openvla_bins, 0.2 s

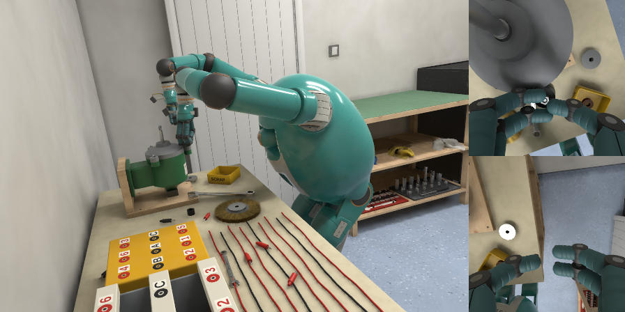R -248 -133 1439, 12 95 30, -23 -26 94, 13, tips 0 -16 130, 12 14 131, -12 14 131. L -164 -39 1200, 1 96 27, 20 -27 94, 0, tips 0 9 128, 12 -9 131, -12 0 127. Base. Camera 1282, -12 -95 -29

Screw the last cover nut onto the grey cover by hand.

128 128 128 128 128 128 27 128 128 128 128 128 128 128 128 128 127 128 126 130 210 151 0 128 128 128 128 128 128 128 128 128 128 128 128
